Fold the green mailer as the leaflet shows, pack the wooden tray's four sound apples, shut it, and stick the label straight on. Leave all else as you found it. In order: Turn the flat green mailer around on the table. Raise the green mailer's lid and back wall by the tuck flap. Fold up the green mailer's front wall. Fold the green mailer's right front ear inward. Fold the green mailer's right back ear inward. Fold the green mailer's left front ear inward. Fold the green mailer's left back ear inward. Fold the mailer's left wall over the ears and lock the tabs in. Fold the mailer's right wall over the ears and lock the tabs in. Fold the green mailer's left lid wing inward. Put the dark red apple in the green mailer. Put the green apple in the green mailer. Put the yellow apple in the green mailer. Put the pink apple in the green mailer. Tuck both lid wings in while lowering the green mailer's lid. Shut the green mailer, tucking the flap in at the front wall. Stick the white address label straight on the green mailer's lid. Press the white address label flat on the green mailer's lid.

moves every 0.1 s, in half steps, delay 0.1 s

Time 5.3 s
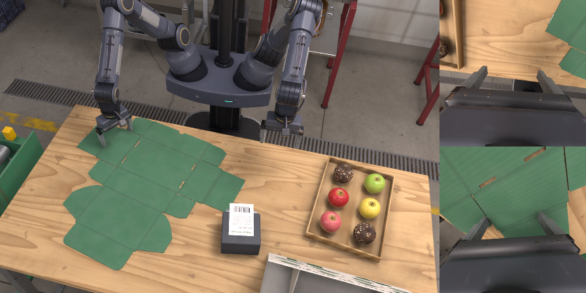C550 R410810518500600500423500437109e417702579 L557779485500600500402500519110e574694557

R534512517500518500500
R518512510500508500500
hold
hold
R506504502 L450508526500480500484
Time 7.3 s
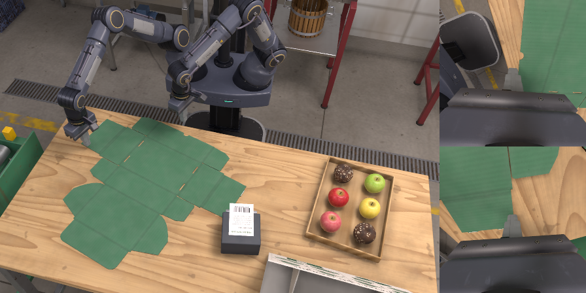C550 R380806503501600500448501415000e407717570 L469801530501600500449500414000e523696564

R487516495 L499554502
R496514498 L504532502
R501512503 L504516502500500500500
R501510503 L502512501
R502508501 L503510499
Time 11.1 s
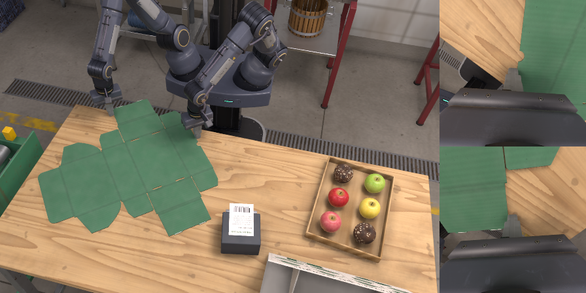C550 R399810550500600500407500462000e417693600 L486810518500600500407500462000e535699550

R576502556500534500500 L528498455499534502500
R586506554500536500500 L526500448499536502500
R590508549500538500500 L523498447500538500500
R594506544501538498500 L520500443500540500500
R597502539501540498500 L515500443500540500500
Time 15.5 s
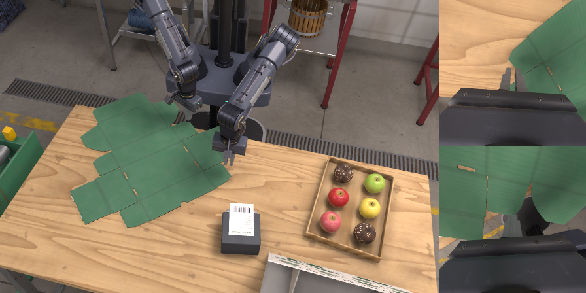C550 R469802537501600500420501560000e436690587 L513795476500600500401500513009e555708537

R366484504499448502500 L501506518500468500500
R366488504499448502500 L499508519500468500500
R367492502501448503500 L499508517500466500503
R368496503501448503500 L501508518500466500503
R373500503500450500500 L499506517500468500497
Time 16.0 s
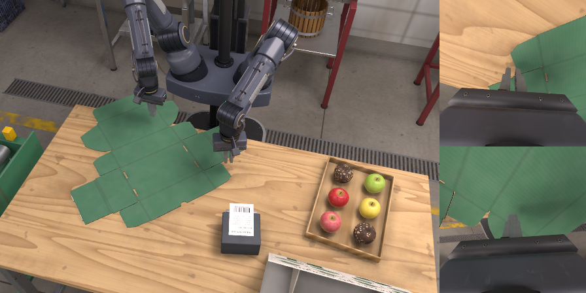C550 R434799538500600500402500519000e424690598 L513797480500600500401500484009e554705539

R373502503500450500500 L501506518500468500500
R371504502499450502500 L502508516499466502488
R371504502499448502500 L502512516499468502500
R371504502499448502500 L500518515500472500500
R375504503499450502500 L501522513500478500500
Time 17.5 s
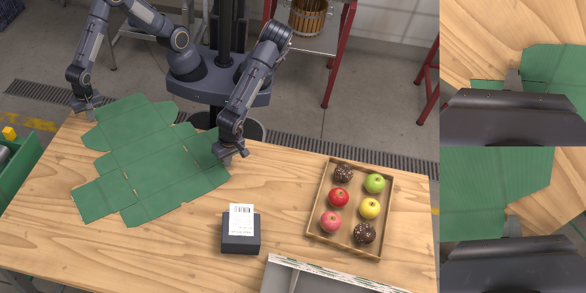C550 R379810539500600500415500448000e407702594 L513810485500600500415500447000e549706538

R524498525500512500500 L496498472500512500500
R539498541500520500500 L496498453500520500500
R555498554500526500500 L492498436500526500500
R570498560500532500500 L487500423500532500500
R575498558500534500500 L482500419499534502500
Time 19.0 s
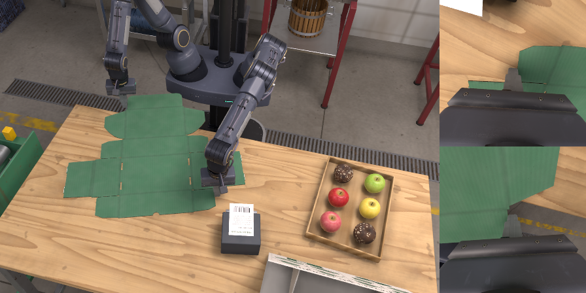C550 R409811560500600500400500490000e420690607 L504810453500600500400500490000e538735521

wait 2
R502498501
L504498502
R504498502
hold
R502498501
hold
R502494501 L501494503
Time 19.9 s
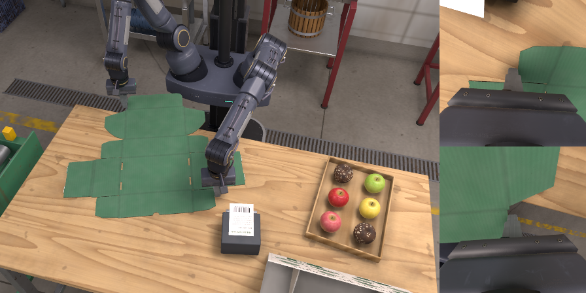C550 R409811560500600500400500490000e420690608 L504810453500600500401500490000e539735521

R501484503e498486499 L501482503e503488497
R501468503e497470497 L501466503e503472497
R502452501e499456497 L502452501e501458498
R502444501e503454503 L502446501e498456499
R500444500e503452503 L502444501e498454499
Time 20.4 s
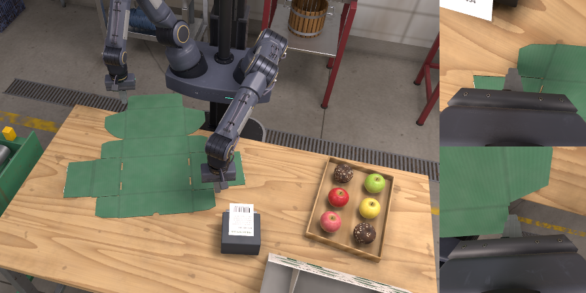C550 R409802560500600500400500490000e421682609 L504801453500600500401500490000e539727521

R501452503e500456500 L501450503e498458499
R502454501e499458497 L501454503e498458499
R502452501e498456499 L501454503e498458499
R502456501e498458495 L504458502e499460497
R501458503e497458492 L502460501e499460497
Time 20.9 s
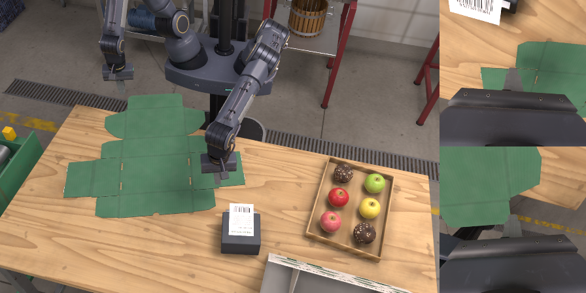C550 R409790560500600500400500490000e421671609 L504789453500600500401500490000e539715522

R501470503e493462486 L502470501e499466497
R501484503 L501482503
hold
hold
hold
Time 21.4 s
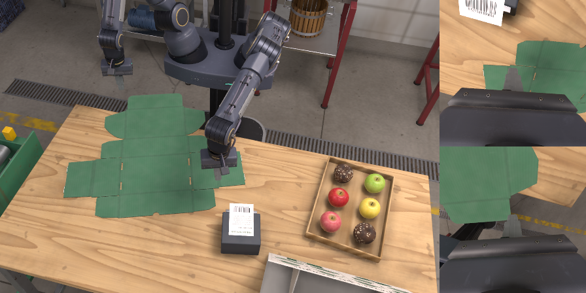C550 R409786560500600500400500490000e420666608 L504785453500600500401500490000e539710521

hold
hold
B494496498
B482488495
B469479492
B459473489
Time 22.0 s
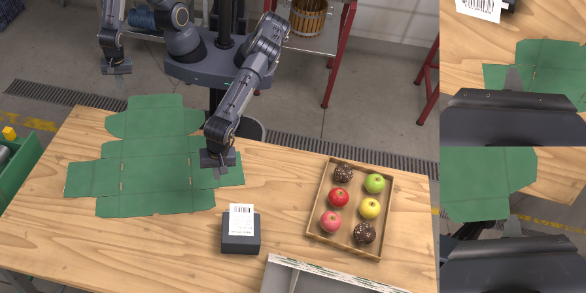C550 R407786565500600500400500491000e418665616 L501786457500600501400500491000e535709528

B452469487
B449468487
B453470488
L503502499 B461475490
B473482492
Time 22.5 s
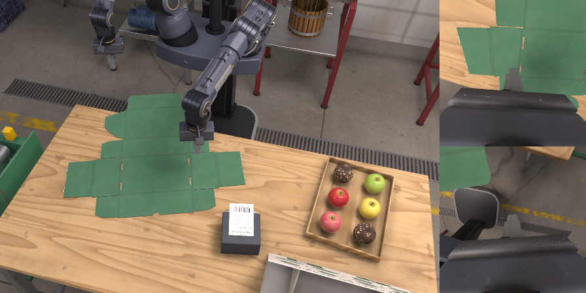C550 R395786594500600500400500495000e409666641 L485785483500600500400500495000e523710549

B487491496
hold
hold
hold
hold
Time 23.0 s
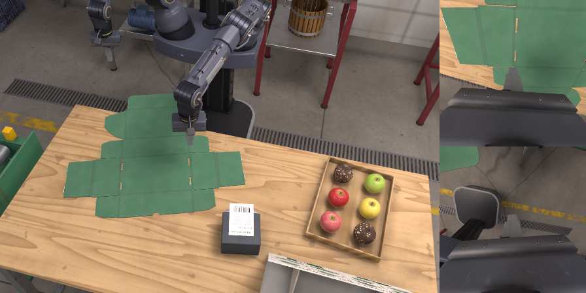C550 R392786603500600500400500496000e405666650 L480786490500600500400500496000e519711556

R499498487500502500510 L499498528498498514510
R499500467500504500508 L498502551495498528509
R498500458500504500500 L501500565494496534500
R497498460500504500512 L495500569495496537507
R495498450500506500500 L494500580494496545500
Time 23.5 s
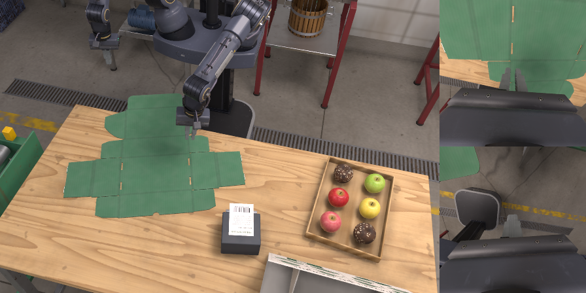C550 R391786598500600500400500498006e404667646 L479786498485599497401485495010e530699560

R494500437499506502500 L494500597492496555500
R493500430499508502513 L494498612493494562514
R493500425498508499500 L492496622493494567500
R493500425498508499506 L492496621492494566507
R494500428500508500500 L497496614491494563500
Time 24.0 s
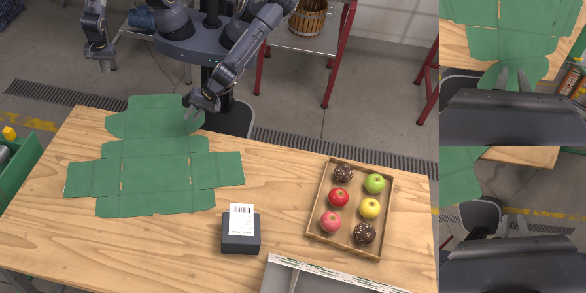C550 R388786580500600500400501505025e400673633 L476786526437577489423436493028e568694567

R493500434499508502506 L499494606492494560507
R494500437499506502500 L498490601493494558500
R492500438500506500500 L499488600491494557500
R492500436500506500506 L500492598491494557506
R491500433498508499500 L500504593492494555500
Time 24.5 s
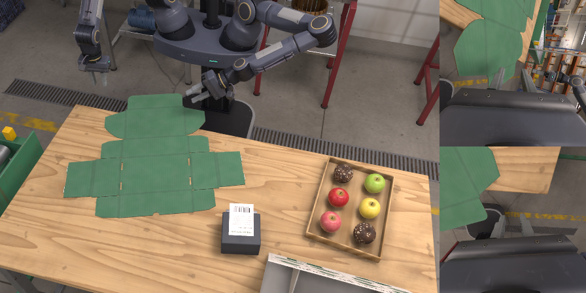C550 R386787562500600501401500511036e399679620 L476785553409536480464407495041e605742577

R492500431497508501507 L499516589492496551500
R492500427500508500500 L496538570494496539500
R491500424500508500506 L493558547495498526500
R489502419500508500500 L492574525498500514500
R490502415497510501506 L493578510500502506503
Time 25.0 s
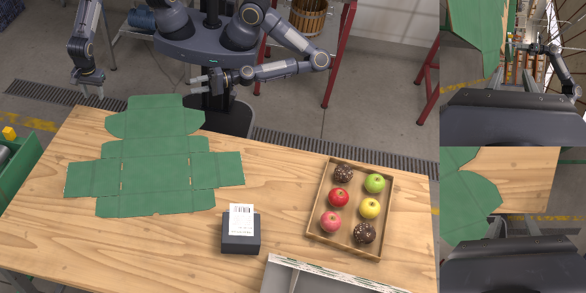C550 R384787545500600500402500517050e399686610 L476792569403502475497400500042e607787607

R490502415497510501500 L495576502e474542537
R490500420499508502500 L493574501
R495500446500506500500 L495552502
R499498478 L499522502
hold
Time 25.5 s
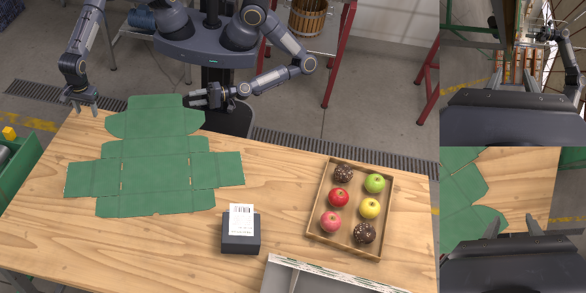C550 R382788525500600501403500525056e401701596 L474810570403499476501400500045e600800621

hold
hold
hold
hold
R499498502 L473498497
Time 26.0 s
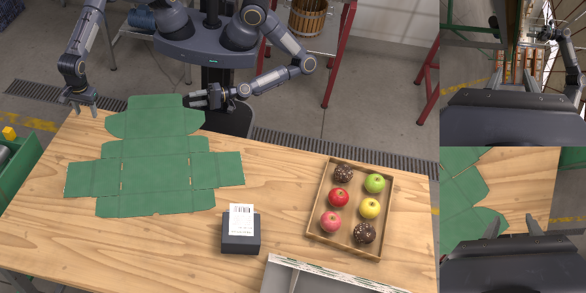C550 R382787525500600500403500525056e401701596 L474810570403500476500400500045e600800620

L446500494500500500497
L439498491
L448498489e468510443
L458498491e476500440
L466500494e480496450
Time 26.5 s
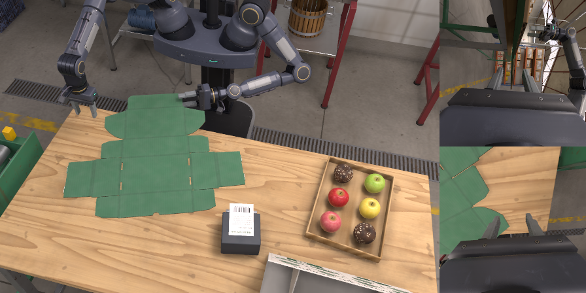C550 R382787525500600500403500525056e401701596 L461810568403500476500400500042e592804607

L474500495e482498460
L474498495e481498464
L476500494e482498466
L486498498500500500497e489498480
L496500500500500500497e497498492
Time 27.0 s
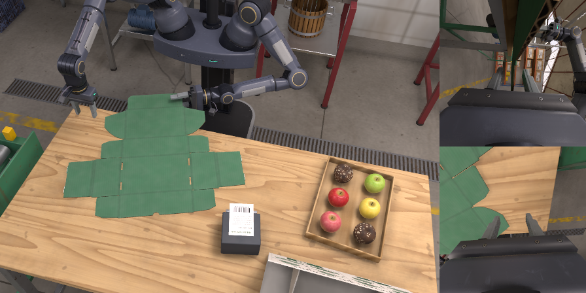C550 R382787525500600500403500525056e401701596 L455810566403500476500400500042e588803599

hold
hold
L501498503500500500461
hold
hold
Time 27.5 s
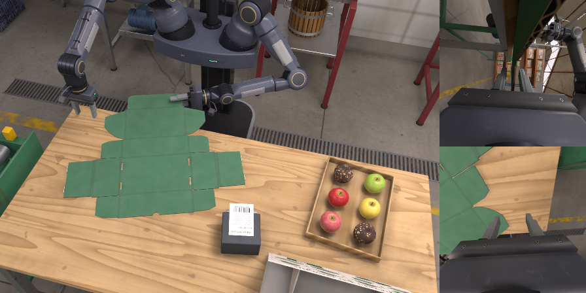C550 R382787525500600500403500525056e401701596 L455810566403500476500400500018e588803599

hold
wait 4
R501502503 L503500503
R499522502 L519500512500506500500
R498546504 L537500525500514500500
R498558506 L560500538500522500500
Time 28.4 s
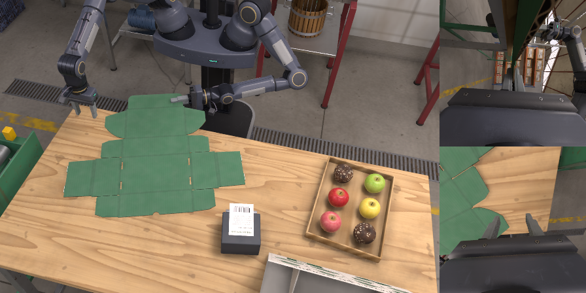C550 R382790525500600500403500525056e401703595 L457810568402500479500400500002e592798595

R500558506 L574500551500528500500e556378428
R500558506 L582498557500532500500e547368431
R498556506 L581498554500532500500
R498544504 L571498548500528500500
R499530502 L555498539500520500500
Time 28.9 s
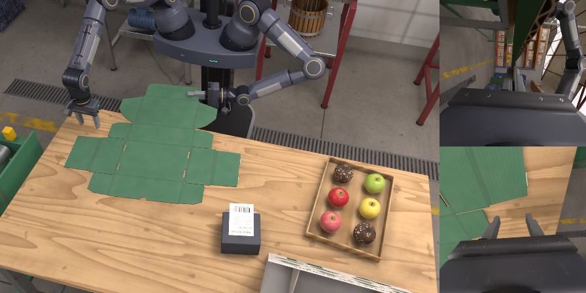C550 R381804526500600500403500525056e399708592 L474810579400500502500400500002e601773583

R502518501 L531498524500512500500
R501512503
R499510502 L501500503
R499510502
R500512500
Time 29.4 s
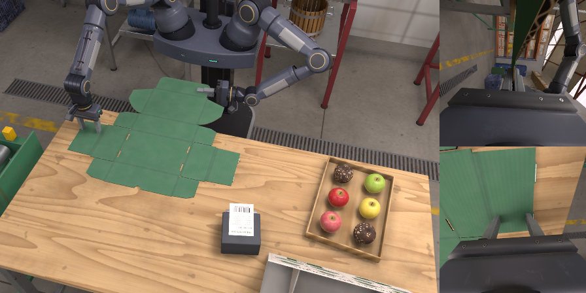C550 R381810526500600500403500525056e399711591 L482810584401500511500400500002e603764580

R500516500
hold
hold
L497476497510500498500
L497448492519500495500
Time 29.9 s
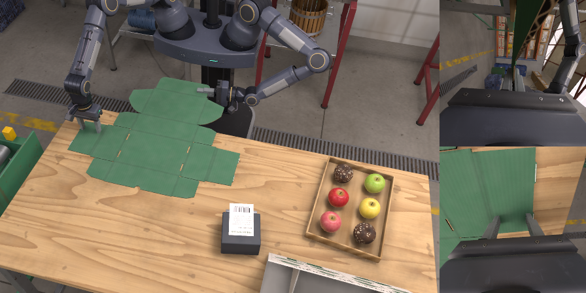C550 R381810526500600500403500525056e399712591 L482810584401500511500400500002e603764580

L495420487532500492500
R501516503 L494402484539500490500
L491386475546500489500
L489378465550500489500
L486374451555500488500
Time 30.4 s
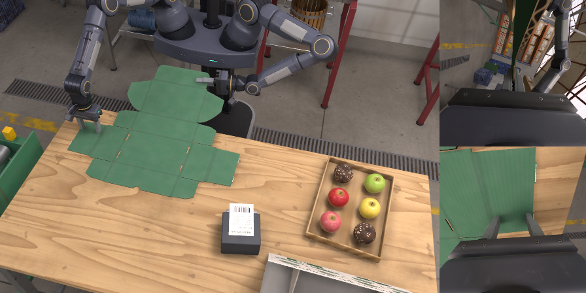C550 R381810525500600500403500526056e399712591 L481787579401505512491406468002e602735574

L483378438555500488500
L480384424555500488500
L474390413557500489500
L472400403557500489500
L469410394557498489500
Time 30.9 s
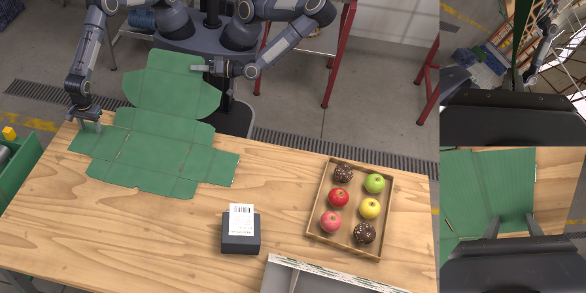C550 R381810525500600500403500526056e399712591 L476758561402511516480434427002e585697575

L467424382557498487500
L468438376557498487500
L469456378555498488500
L470470385550498489500
L473484400543496490500
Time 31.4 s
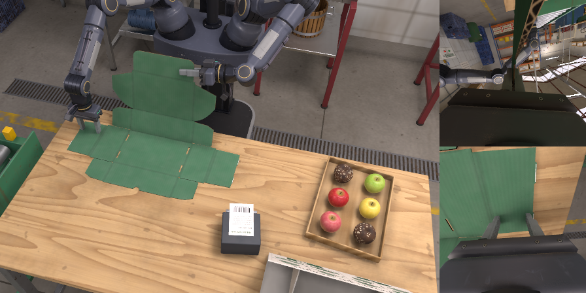C550 R381810525500600500404500526056e399712591 L469742531404514523474479406002e568694567

L477494416534496493500
L486500451519496495500
hold
L499504497
hold
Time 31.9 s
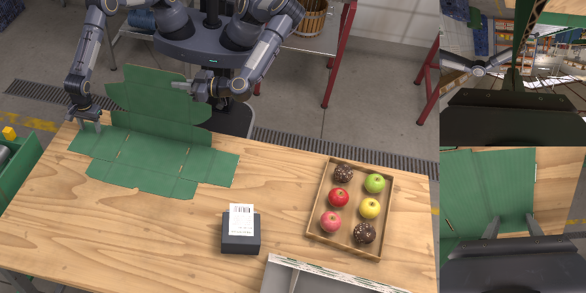C550 R381810525500600500404500526056e399712591 L465740517404514526474499403002e561699561

R502516505
L500504500 B501500500
R503516508 L501504503 B502500500
R504516510 L502504505500498500500 B503500500
R505516513 L503504508 B504499500
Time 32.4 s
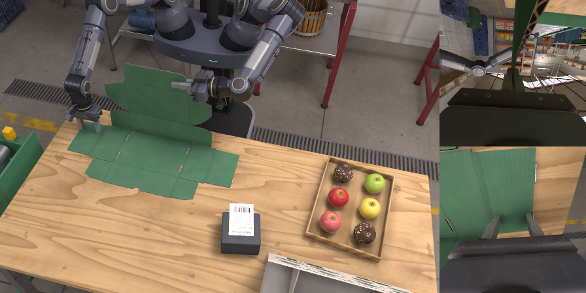C550 R381810525500600499404500526056e399711591 L465740517404514525474500403002e561699561

R507516514 L504504510 B505499500
R508516517 L504504510 B506499500
R507516518 L505504513 B507499500
R508516521 L506504516 B509498500
R510516524 L507504518 B510498500
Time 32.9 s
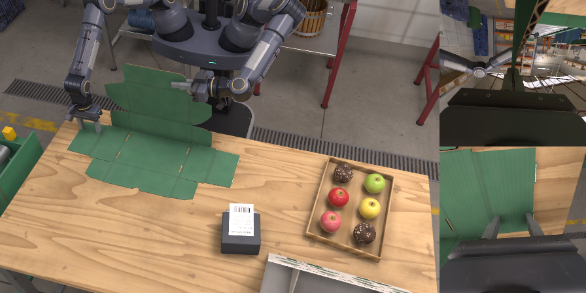C550 R381810525500600499404500526056e397708589 L465740517404514525474500403002e561697560

R511516524 L509504519 B511498500
R511516526 L510504522 B511498500
R512516527 L510504524 B512498500
R512516529 L511504524 B513498500
R513516531 L512504527 B514498500
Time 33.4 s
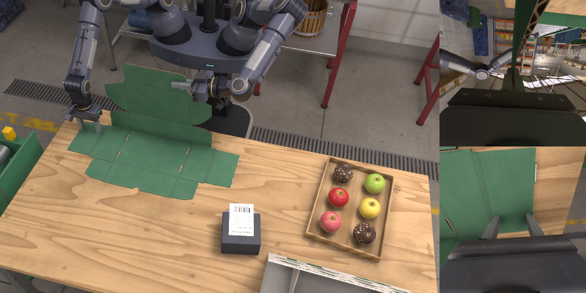C550 R381810525500600499404500526056e395704587 L465740517404514525474500403002e562695558

R515516532 L512504527 B515497500
R514516534 L514504530 B516497501
R516516535e495490513 L514504530 B516497501
R516516535 L514504530 B516498500
R516516533 L515504532 B517497500
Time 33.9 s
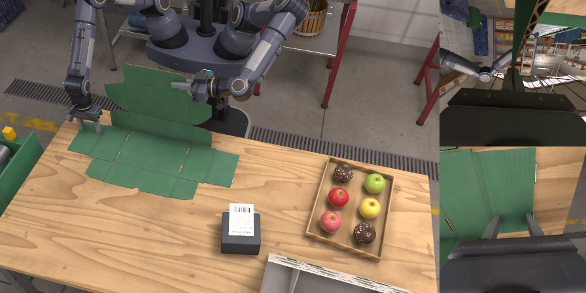C550 R381810525500600499403500526056e391698583 L465740517404514525474500403002e562690554

R517516536 L515504532 B517497500
R517516536 L516504533 B518497500
R517516536 L516504533 B518497500
R517516536 L516504533 B518497500
R517516536 L516504533500498500500 B518497500
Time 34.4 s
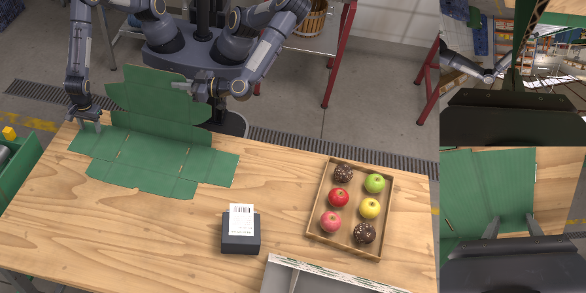C550 R381810525500600500403500526056e388693578 L465740517404514525474500403002e562687551

R517516536 L516504533 B518497500
R517516536 L516504533 B518497500
R518516534 L515504532 B518497500
R516516533 L515504532 B517497500
R516516533 L515504532 B517497501
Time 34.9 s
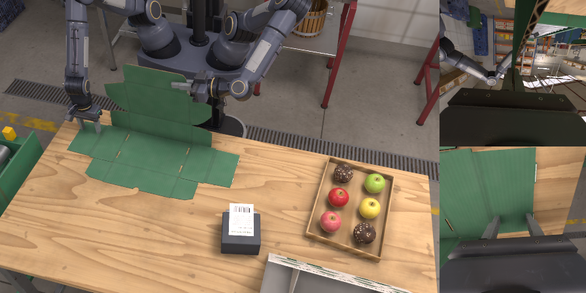C550 R381810525500600500403500526056e386690574 L465740516404514525474500403002e561684549

R517516531 L515504530 B517497501
R516516529 L514504528 B516497500
R517516527 L514504528 B515497500
R515516526 L512504527 B515497500
R515516526 L513504525 B514498500
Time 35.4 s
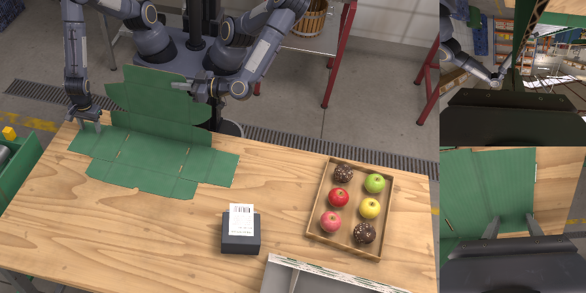C550 R381810525500600500403500526056e384686569 L465740516404514525474500403002e559680546

R514516523 L511504524 B514498500
R513516521 L510504522 B512498500
R513516521 L510504522 B512498500
R512516518 L510504517 B510498500
R511516515 L510504517 B510498500
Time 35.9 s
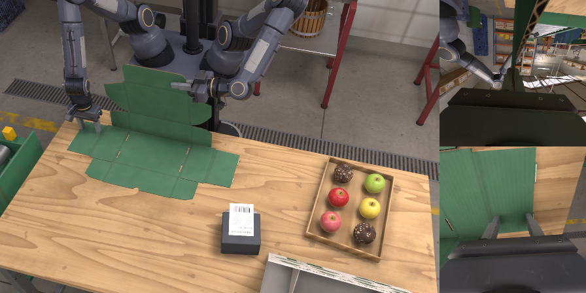C550 R381810525500600500403500526056e382683564 L465740516404514525474500403002e557677544

R510516513 L509504515 B508498500
R508516512 L507506514 B507499500
R507516509 L506504511 B506499500
R508516508 L505504509 B506499500
R507516505 L504504506 B504499500
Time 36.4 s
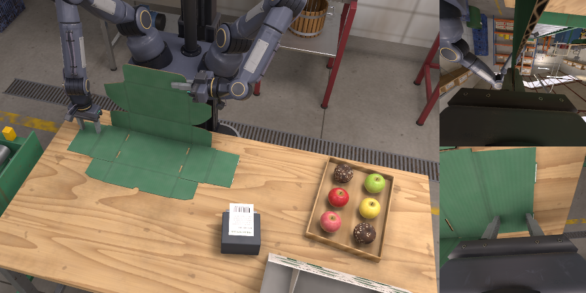C550 R381810525500600500403500526056e381682561 L465740516404514525474500403002e556676543

R504516502 L502504505 B503500500
R503516499
R503516499 L502504501
hold
hold
R500510500500500500500 L490502463515500495500
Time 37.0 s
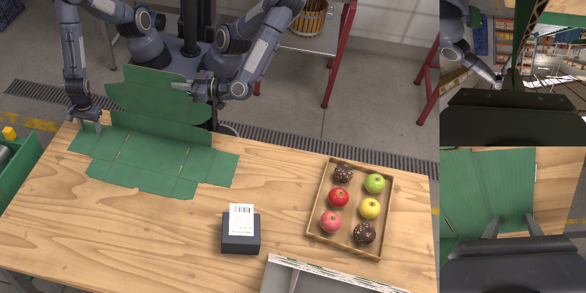C550 R381810525500600500403500526056e381682561 L465740516404514526474500403002e556676543

R500518500 L480504424532500492500
R500520500 L471514394541500489500
L469524383547498487500
L466538379551498487500
L467550382551498487500
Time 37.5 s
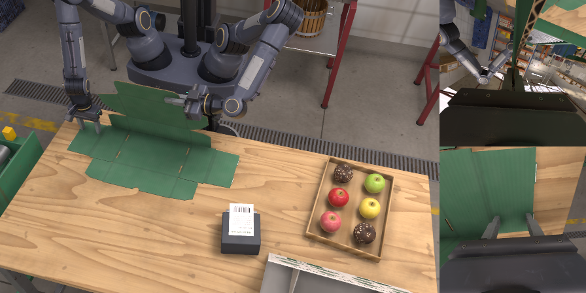C550 R381810525500600500404500526056e381682561 L459743494406513531475532409002e549688523

L469562385551498487500
L471572390551496487500
L474576407549496488500
L479576422543496490500
L485566439536496491500
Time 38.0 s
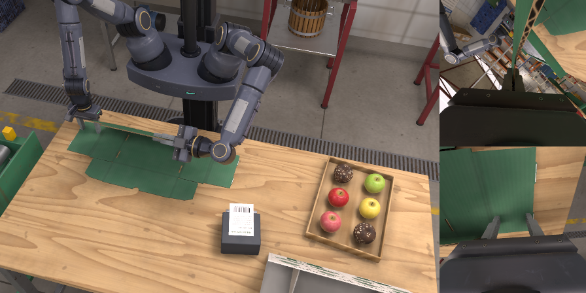C550 R381810525500600500404500526056e381682561 L452759467408510537481571433002e534713503

L487552458526496494500
L492536473517496496500
L494526482512496498500
L498514490
hold
